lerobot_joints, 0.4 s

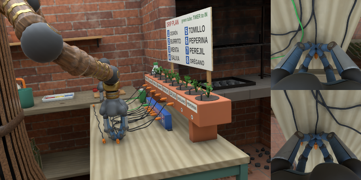R joints 65 59 -127 111 46 -73 110, 465 -227 17, 0 0 -100, 69 -72 0, 10, tips 0 -15 177, 13 0 177, 0 15 177, -15 0 177. L joints 89 49 -121 109 41 -82 80, 466 352 17, 0 0 -100, -71 -70 0, 9, tips 0 14 178, 14 0 178, 0 -14 178, -15 0 178. Torso joints 574. Base. Camera 402 -1271 434, 15 97 -20, 98 -17 -9
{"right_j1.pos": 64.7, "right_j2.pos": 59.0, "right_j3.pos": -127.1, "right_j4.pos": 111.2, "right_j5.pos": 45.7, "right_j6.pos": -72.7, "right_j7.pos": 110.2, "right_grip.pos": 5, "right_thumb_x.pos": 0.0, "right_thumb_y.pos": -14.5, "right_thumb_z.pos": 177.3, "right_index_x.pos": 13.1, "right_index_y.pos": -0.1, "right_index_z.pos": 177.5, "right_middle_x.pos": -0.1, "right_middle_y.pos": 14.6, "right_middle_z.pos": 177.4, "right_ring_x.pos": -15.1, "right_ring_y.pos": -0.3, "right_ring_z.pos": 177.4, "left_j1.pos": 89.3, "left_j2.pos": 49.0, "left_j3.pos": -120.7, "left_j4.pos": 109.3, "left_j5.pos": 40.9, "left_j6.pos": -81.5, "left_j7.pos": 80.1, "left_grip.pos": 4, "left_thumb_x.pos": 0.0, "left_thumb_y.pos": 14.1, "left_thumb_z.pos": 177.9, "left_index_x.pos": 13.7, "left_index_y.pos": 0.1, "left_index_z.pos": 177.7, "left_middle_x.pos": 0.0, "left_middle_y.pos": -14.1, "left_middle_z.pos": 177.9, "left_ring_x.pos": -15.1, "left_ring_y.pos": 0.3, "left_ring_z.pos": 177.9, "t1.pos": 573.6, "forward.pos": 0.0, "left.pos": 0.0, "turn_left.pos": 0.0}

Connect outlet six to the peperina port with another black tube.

{"right_j1.pos": 64.6, "right_j2.pos": 58.9, "right_j3.pos": -127.2, "right_j4.pos": 111.0, "right_j5.pos": 45.6, "right_j6.pos": -72.6, "right_j7.pos": 110.1, "right_grip.pos": 0, "right_thumb_x.pos": 0.0, "right_thumb_y.pos": -5.5, "right_thumb_z.pos": 173.3, "right_index_x.pos": -0.9, "right_index_y.pos": -0.1, "right_index_z.pos": 170.5, "right_middle_x.pos": -0.1, "right_middle_y.pos": 1.6, "right_middle_z.pos": 170.4, "right_ring_x.pos": -1.1, "right_ring_y.pos": -0.3, "right_ring_z.pos": 170.4, "left_j1.pos": 89.4, "left_j2.pos": 48.8, "left_j3.pos": -120.7, "left_j4.pos": 108.9, "left_j5.pos": 40.8, "left_j6.pos": -81.4, "left_j7.pos": 80.3, "left_grip.pos": 0, "left_thumb_x.pos": 0.0, "left_thumb_y.pos": 5.1, "left_thumb_z.pos": 172.9, "left_index_x.pos": -0.3, "left_index_y.pos": 0.1, "left_index_z.pos": 169.7, "left_middle_x.pos": 0.0, "left_middle_y.pos": -0.1, "left_middle_z.pos": 169.9, "left_ring_x.pos": -1.1, "left_ring_y.pos": 0.3, "left_ring_z.pos": 169.9, "t1.pos": 573.2, "forward.pos": 0.1, "left.pos": 0.0, "turn_left.pos": 0.0}
